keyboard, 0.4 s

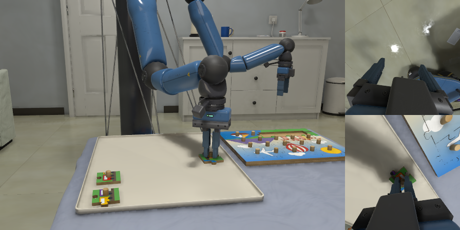R 105 296 792, 0 100 0, 95 0 -32, 13. L 551 249 1519, 0 100 0, -53 0 -85, 94. Base. Camera 322, 0 24 97, 100 0 0

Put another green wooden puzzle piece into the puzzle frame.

R> r9 e2 x13
